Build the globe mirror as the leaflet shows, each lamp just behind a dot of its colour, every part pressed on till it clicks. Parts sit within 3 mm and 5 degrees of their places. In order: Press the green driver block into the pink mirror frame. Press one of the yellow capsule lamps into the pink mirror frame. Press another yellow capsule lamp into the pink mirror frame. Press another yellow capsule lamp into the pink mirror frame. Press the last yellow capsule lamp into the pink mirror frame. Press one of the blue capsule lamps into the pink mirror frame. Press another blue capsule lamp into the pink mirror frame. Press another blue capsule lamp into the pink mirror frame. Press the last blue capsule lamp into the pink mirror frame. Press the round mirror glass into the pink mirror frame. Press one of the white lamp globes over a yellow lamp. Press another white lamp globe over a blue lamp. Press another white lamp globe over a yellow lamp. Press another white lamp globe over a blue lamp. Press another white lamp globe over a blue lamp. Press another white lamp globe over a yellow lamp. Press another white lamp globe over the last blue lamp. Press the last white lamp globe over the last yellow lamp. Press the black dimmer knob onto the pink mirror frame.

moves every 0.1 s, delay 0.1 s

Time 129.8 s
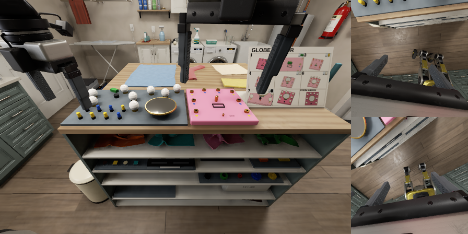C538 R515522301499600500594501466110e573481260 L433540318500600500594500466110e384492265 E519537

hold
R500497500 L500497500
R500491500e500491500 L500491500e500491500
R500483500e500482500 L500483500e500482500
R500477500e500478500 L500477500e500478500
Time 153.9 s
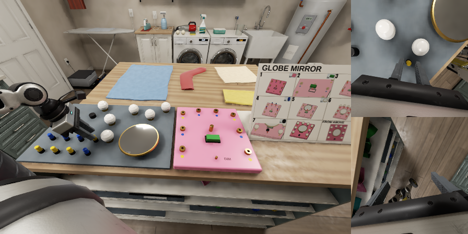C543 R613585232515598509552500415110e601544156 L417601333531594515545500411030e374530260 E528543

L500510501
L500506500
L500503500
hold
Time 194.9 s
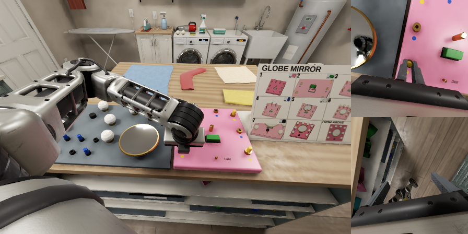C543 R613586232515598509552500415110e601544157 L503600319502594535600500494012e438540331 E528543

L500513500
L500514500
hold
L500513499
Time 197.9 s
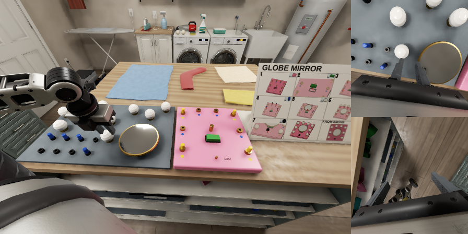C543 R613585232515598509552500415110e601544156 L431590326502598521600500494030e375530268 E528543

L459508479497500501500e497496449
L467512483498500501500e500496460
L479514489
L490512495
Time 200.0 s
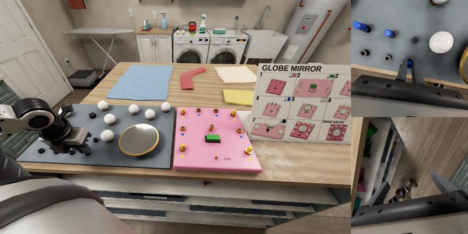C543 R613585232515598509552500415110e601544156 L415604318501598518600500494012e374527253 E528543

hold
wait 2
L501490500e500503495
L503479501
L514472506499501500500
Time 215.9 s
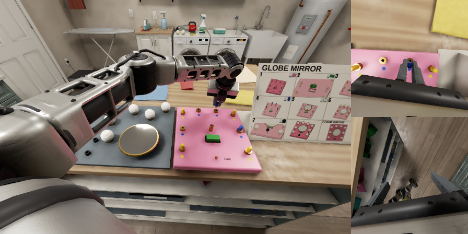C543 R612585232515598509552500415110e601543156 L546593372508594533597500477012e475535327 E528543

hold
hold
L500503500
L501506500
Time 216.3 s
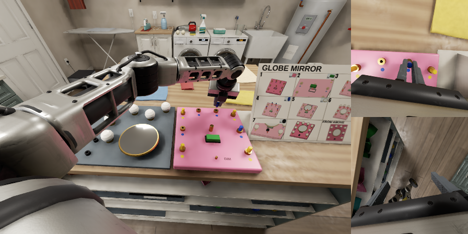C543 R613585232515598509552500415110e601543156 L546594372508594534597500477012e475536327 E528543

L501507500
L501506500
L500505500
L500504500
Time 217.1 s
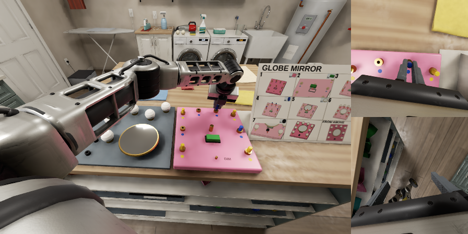C543 R613585232515598509552500415110e601543156 L547598372508594533597500477012e476538326 E528543

hold
hold
hold
L500504500
L500508500
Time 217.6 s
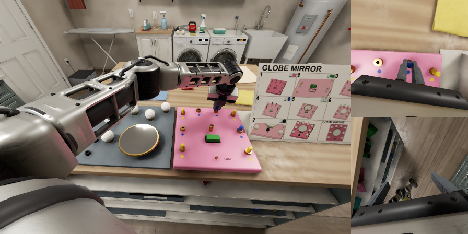C543 R613585232515598509552500415110e601543156 L547598372508594533597500477012e476538326 E528543

L500509500
L499510500
L499512500
L499514500
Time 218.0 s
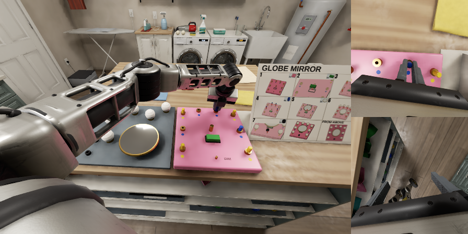C543 R613585232515598509552500415110e601543157 L547600373508593535597500477012e477539327 E528543

hold
hold
L500507500
L500501500
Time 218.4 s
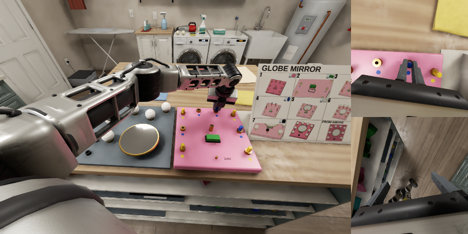C543 R613585232515598509552500415110e601543157 L547600373508594534597500477012e477539327 E528543

L500500500
L500500500500500500511
hold
hold
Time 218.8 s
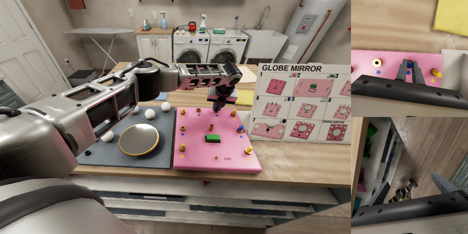C543 R613585232515598509552500415110e601543156 L547600372508594533597500477023e476539326 E528543

hold
L499498500
L497490499
L492483498e490487506
L477483495
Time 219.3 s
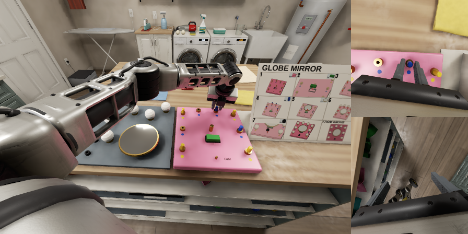C543 R612585232515598509552500415110e601543156 L546598372508594534597500477023e475538327 E528543

L461487491500500500507
L451493489
L449498488
L448500487
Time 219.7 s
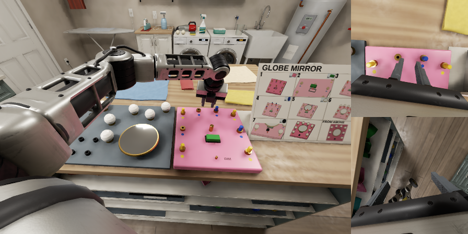C543 R613585232515598509552500415110e601543156 L531592369508594534597500477030e457534332 E528543

L447501487e447495497
L447501487
L448501488
L448501488
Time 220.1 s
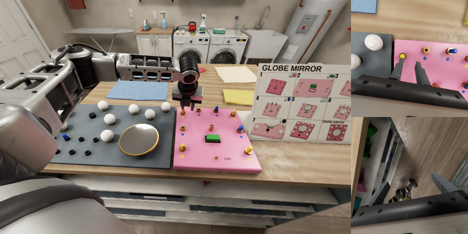C543 R613585232515598509552500415110e601543156 L505592363508594534597500477030e427532329 E528543

L447501487
L447501487
L448500488
L448500488
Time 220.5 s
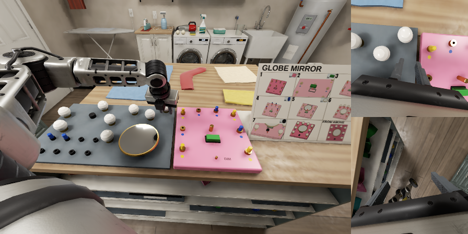C543 R613585232515598509552500415110e601543156 L485592358508594534597500477030e411532322 E528543

L448501487
L448501487
L448500488
L448500488
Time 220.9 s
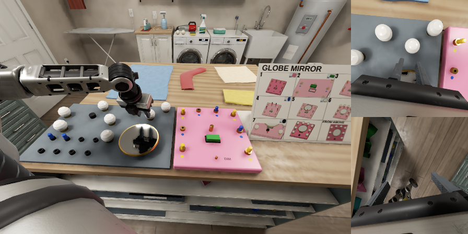C543 R613585232515598509552500415110e601543156 L461592352508594534597500477030e391532306 E528543

L449500488
L449500488
L448500487499500500500e482498450
L448500487e486501450
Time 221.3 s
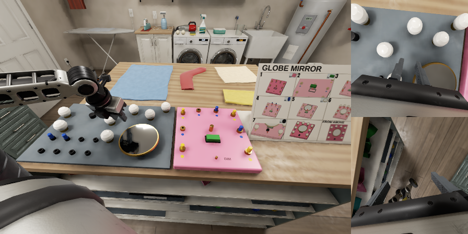C543 R613585232515598509552500415110e601543156 L438592347508594534597500477030e378529284 E528543

L449500488
L449501488
L448501488
L448500488e500500464
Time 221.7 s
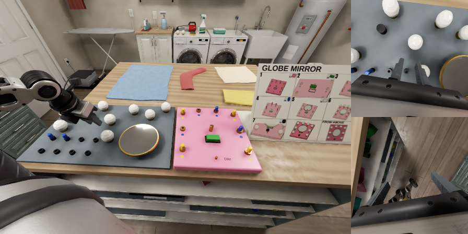C543 R612586232515598509552500415110e601543156 L412593341508594533597500477030e374528258 E528543

L450501488e502503470
L455504489
L463506491
L476508494
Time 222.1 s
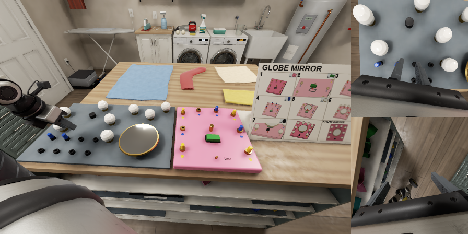C543 R613585232515598509552500415110e601543156 L391593336508594533597500477030e374529247 E528543

L487509497
L494506499
hold
hold
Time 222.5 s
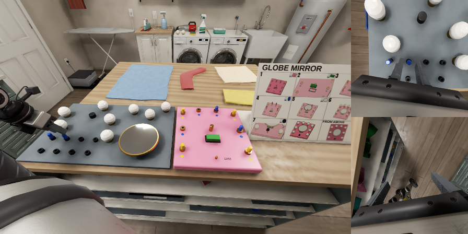C543 R613585232515598509552500415110e601543156 L386596335508594533597500477030e375529247 E528543

L501506500
L500512500
L500515501
L500514501
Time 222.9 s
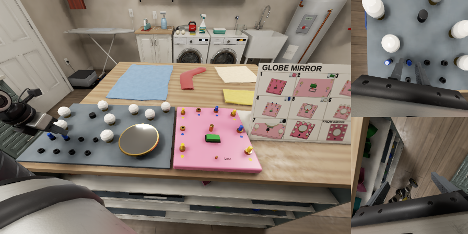C543 R613585232515598509552500415110e601543156 L386599335508594533597500477030e374529247 E528543

L500510500
L500506500
L500503500
hold
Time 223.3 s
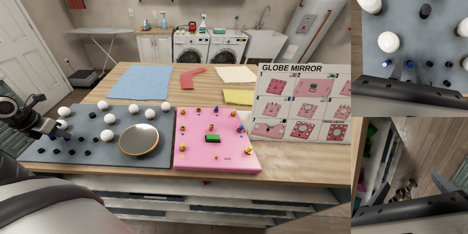C543 R613585232515598509552500415110e601543156 L386603335508594533597500477030e374530249 E528543

hold
L500500500500500500469
hold
hold
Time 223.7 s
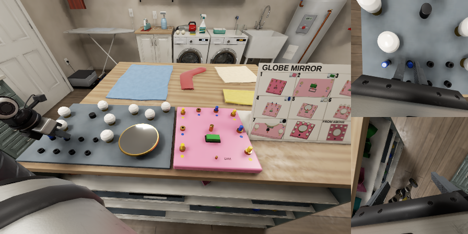C543 R613585232515598509552500415110e601543156 L386604335508594533597500477013e374530249 E528543

hold
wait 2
L500490500e501502496
L502480501
L513472504
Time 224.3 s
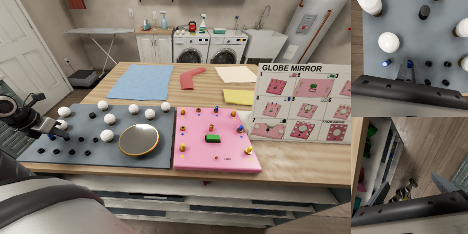C543 R613585232515598509552500415110e601543156 L386601335508594533597500477012e374530248 E528543

L526469507
L538474511
L546483513e498499524
L550490514e498503530
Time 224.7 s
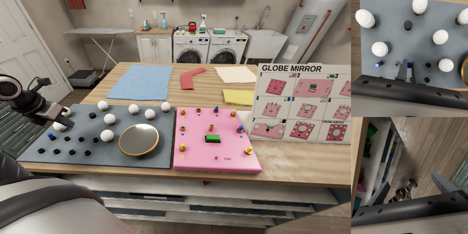C543 R612585232515598509552500415110e601543156 L399589339508594533597500477012e374528251 E528543

L551493515
L550496515
L550499514
L551500514
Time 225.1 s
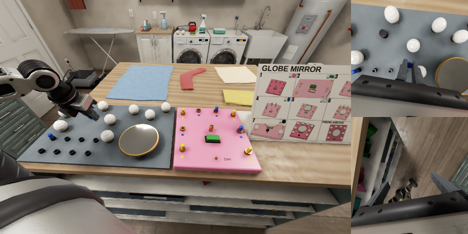C543 R612586232515598509552500415110e601543156 L422587345508594533597500477012e374529267 E528543

L551500515
L551500515
L550500514
L550500514
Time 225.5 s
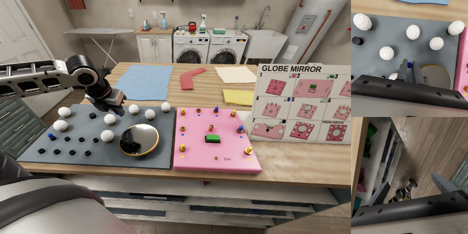C543 R612586232515598509552500415110e601543156 L447587352508594533597500477012e383530294 E528543

L550500515
L551500515
L551500515
L550499514e540501536
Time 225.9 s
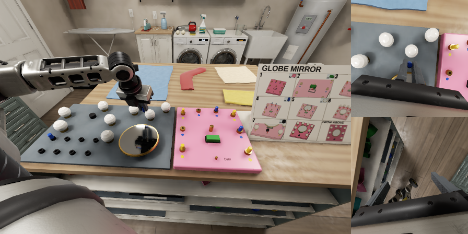C543 R612586232515598509552500415110e601543156 L470587359508594533597500477012e399533314 E528543

L550499514e542498532
L550500515
L550500515
L551500514
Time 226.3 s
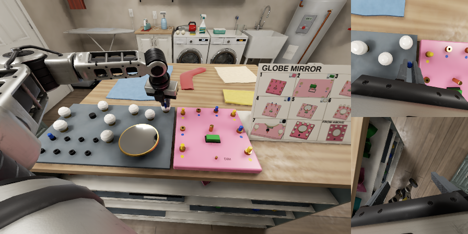C543 R612586232515598509552500415110e601543156 L493587365508594533597500477012e419533326 E528543

L551500514
L550502514
L548504514
L542508513
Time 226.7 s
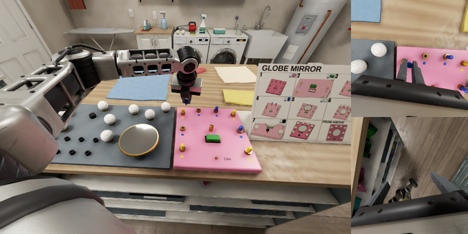C543 R612586232515598509552500415110e601543156 L512587370507594533597500477012e436534331 E528543

L533512510
L520514506e523504500
L509512503
L503507502
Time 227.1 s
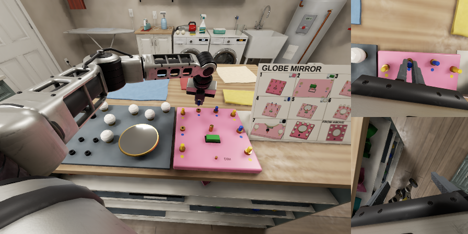C543 R612586232515598509552500415110e601543156 L525593374508594533597500477012e452536332 E528543

hold
hold
hold
L499503499
L500506499
